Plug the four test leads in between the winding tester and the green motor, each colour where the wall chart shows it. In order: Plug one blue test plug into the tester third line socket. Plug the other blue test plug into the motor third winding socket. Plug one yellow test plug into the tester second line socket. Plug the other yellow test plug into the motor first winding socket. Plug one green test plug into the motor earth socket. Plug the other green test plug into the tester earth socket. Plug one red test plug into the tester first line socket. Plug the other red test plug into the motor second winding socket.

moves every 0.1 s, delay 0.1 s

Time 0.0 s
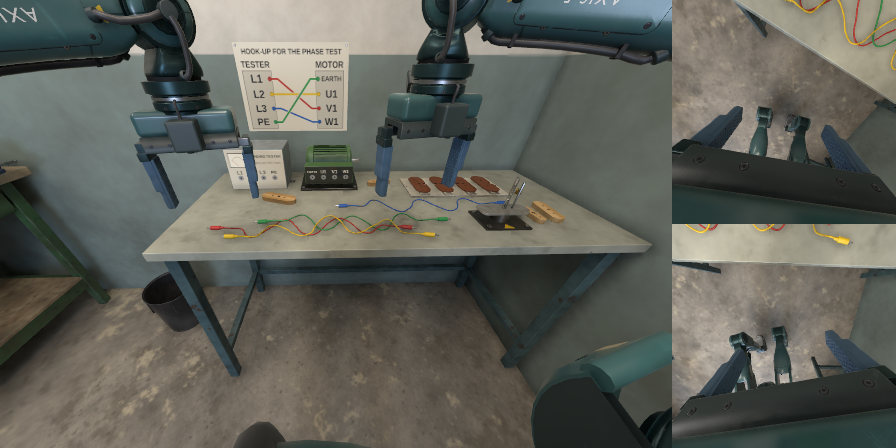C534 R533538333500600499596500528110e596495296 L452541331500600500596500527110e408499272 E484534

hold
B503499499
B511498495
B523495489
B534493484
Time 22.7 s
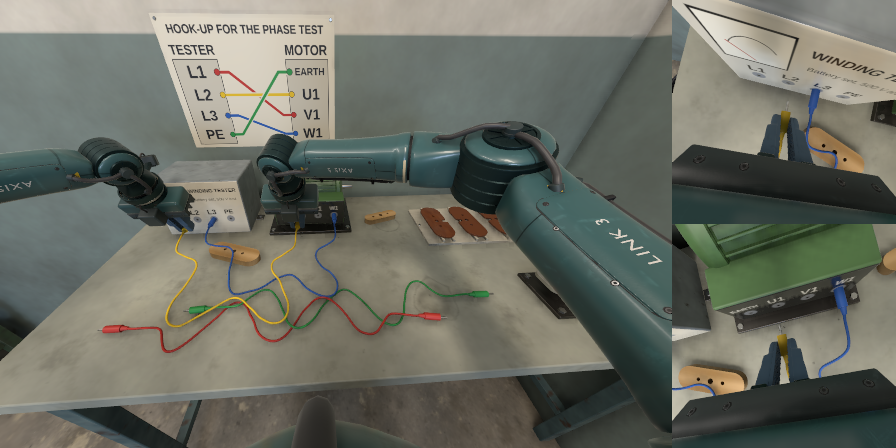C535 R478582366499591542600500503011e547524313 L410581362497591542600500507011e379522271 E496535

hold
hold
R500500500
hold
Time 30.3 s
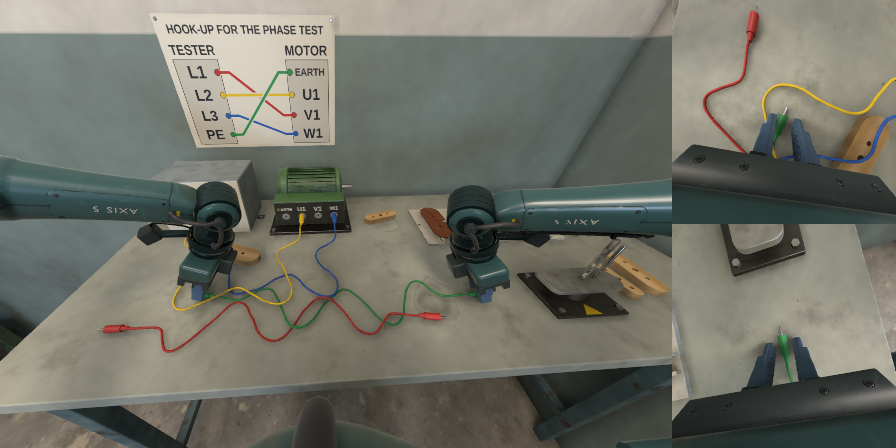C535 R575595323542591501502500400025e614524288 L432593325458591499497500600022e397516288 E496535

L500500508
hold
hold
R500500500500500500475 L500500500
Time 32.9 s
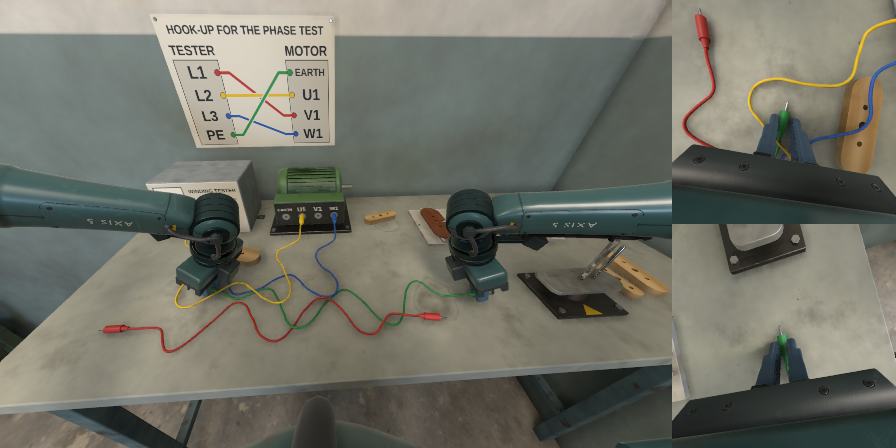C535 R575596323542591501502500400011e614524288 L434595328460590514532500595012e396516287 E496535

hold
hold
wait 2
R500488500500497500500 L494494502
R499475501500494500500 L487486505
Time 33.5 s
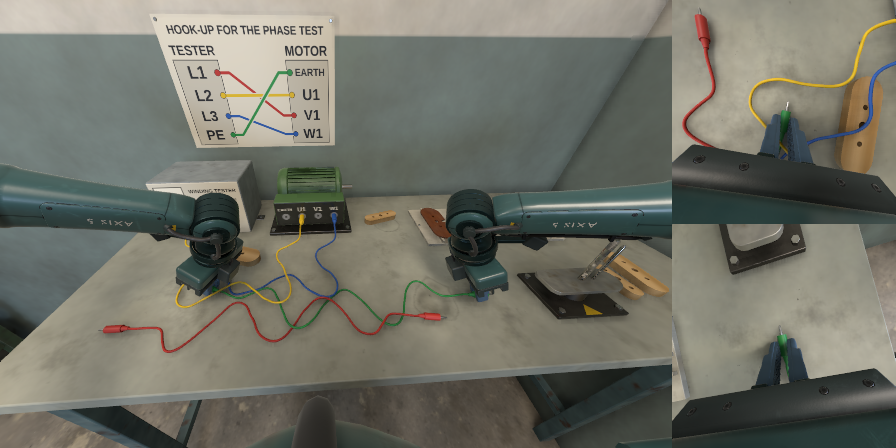C535 R575595323542591501502500400011e614524288 L434595328460590514532500595011e396516287 E496535

R493463503500489500500 L483477506500503499500
R487459505500485499500 L483470507500506500500
R477465509501483499500 L487466506500510500500
R467476512501482500500 L494467506500513500500e492488483
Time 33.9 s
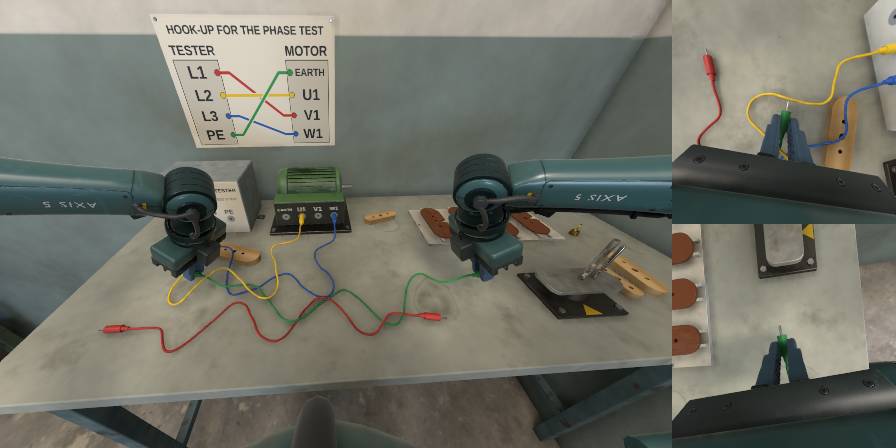C535 R571579325542591509520501402011e615519286 L427584331461591516538500593011e391514281 E496535

R458487515501481501500e473485519 L498475508501515500500e495490487
R452495516501481501500e468487523 L500484510501515500500
R448500518502482501500e464491525 L502492512501515499500
R447502518502482502500 L503496514502515499500
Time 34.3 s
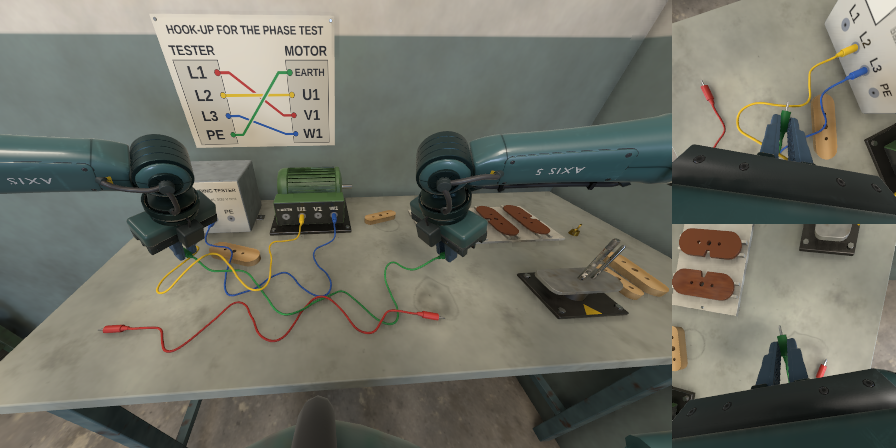C535 R553574332537590521546502411011e604513294 L426575334466591525557499582011e388510275 E496535

R448501517502481502500 L503499515502515499500
R448501517502481502500 L503501515502515498500
R448501517502481502500 L503501515502515498500
R447501517501481502500 L503501514501516498500
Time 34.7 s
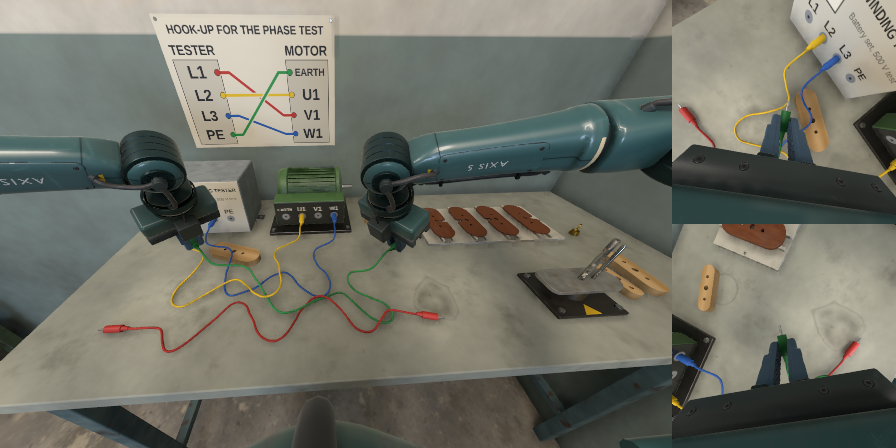C535 R530575339527590533569505428011e588512303 L427574340475590534574495567011e386512274 E496535

R447501517501481502500e464501512 L503501514501516498500
R448501517502482502500 L504501514502515498500
R448501516502482502500 L504501514502515498500
R447501516501481502500 L504501514501515498500
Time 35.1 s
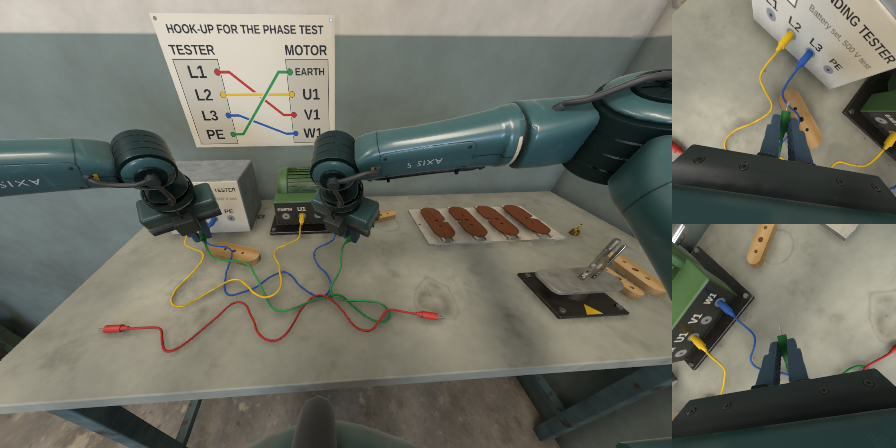C535 R505575348514590541587508452011e569513310 L429574347488590541589492545011e383515273 E496535

R447501516501481502500 L503501514501515498500
R448501516501481502500 L504501514501515498500
R448501517501481502500 L504503515501515498500
R450503518501482502500 L503506517501515498500
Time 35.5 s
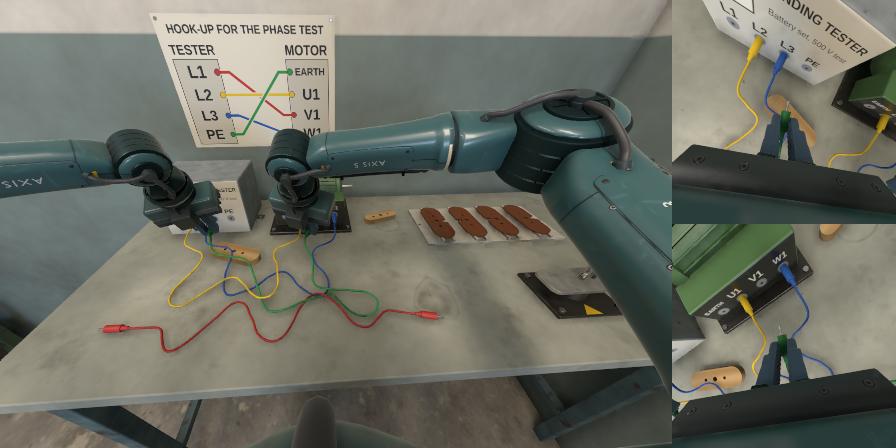C535 R482576355500590543597510478011e554518312 L431575354500590544596489524011e382518273 E496535

R458509522501482502500 L502511519500514498500e503507508
R468515525501484502500 L502515521500512499500e506506511
R482517523501488502500 L502515518500509500500
R493514518501492501500 L500512512500505500500
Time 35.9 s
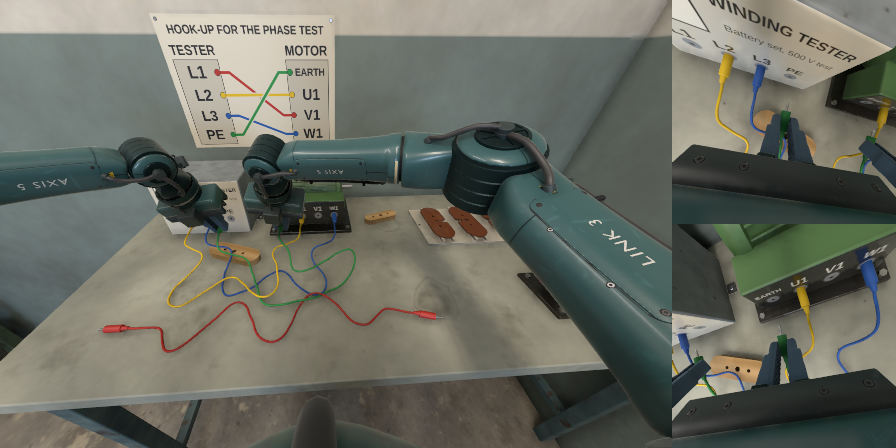C535 R468580363489590542599513500011e544524313 L432580361509590543599487508011e384521276 E496535

R500508510 L500506506
hold
hold
hold
hold
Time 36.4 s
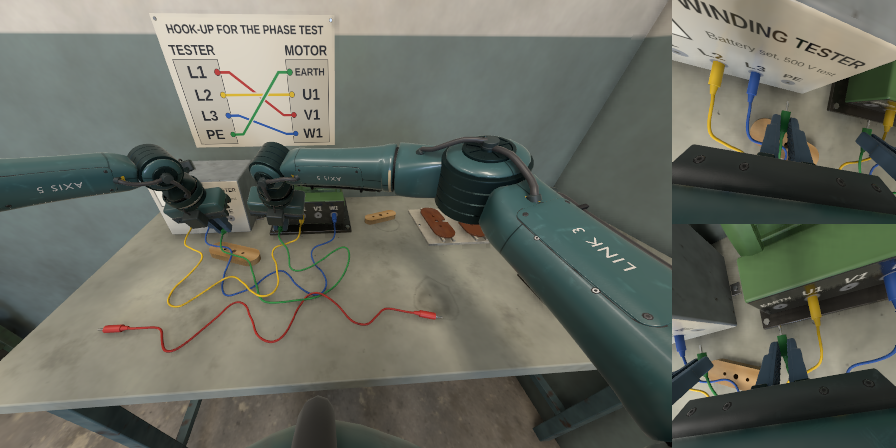C535 R467583366486590542599513505011e543527313 L432583363510590543599487505011e385522279 E496535

hold
hold
R500500501
L500500500500501500500
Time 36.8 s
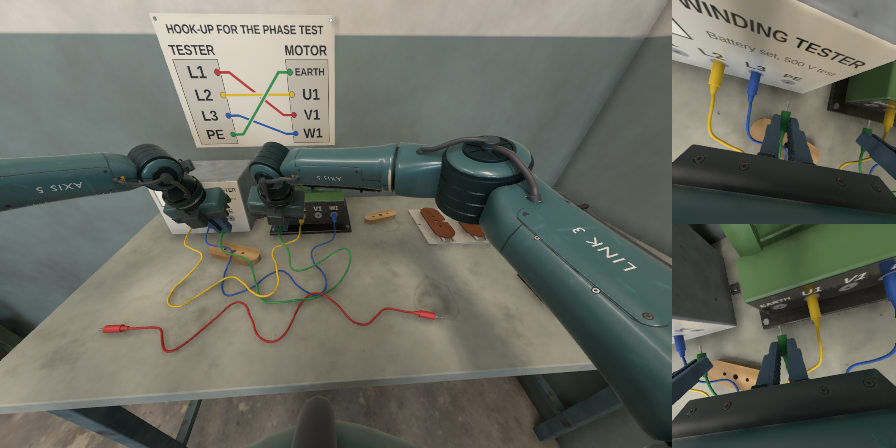C535 R467583366486590542599513504011e543527313 L432583363510590543599487505011e385522279 E496535

hold
hold
R501502505 L498501506
R503505512 L496503513
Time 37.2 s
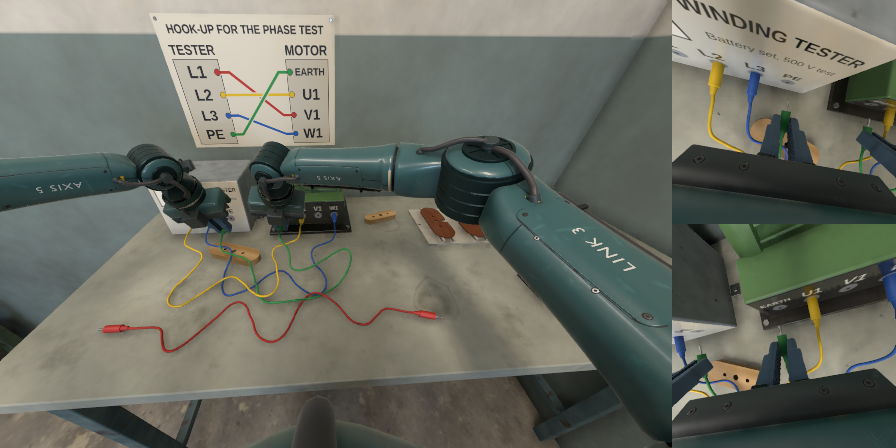C535 R467583367486590542599513504011e543528313 L432583364510590543599487504011e385523279 E496535

R503505513 L496504514
R501502510 L498502511
R499499508501500500500 L499500508
R500500509 L500500508
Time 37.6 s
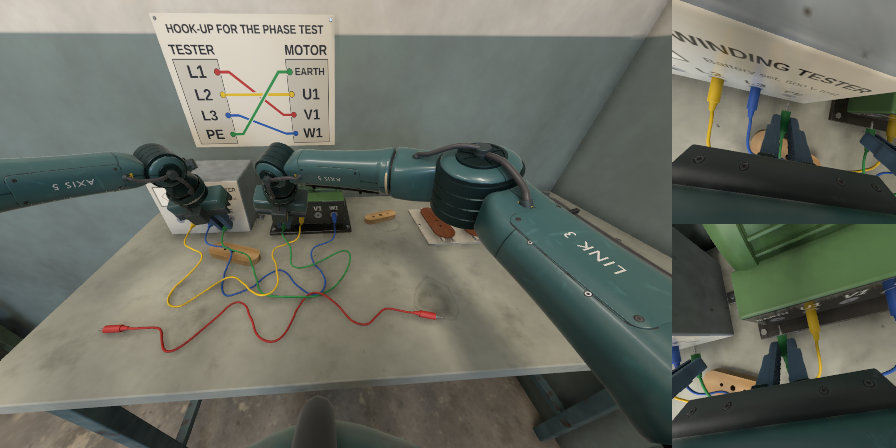C535 R468585372486590542599513504011e541530313 L430584369510590543599487504011e387524282 E496535

R500500510 L500500509
R500500510 L500500510
R499500512 L500500513
R499501513 L500500514
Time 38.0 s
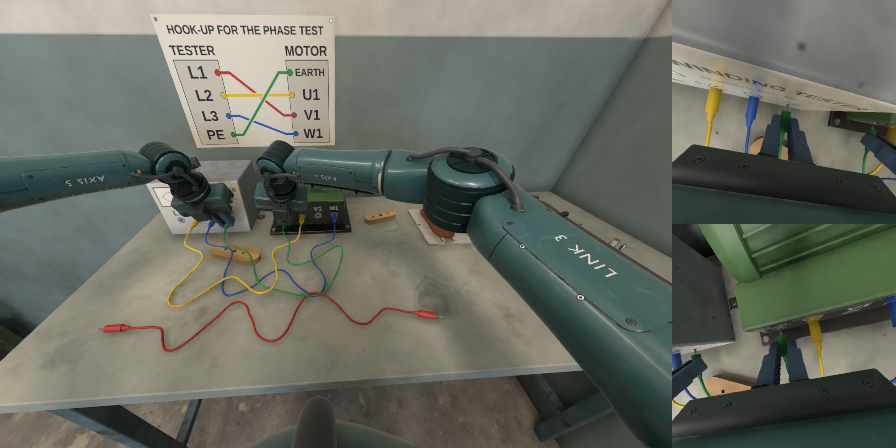C535 R468585375487590542599513505011e538531313 L430584372510590542599487504011e390524285 E496535

R500501513 L500500512
hold
L500500508502500500500
hold
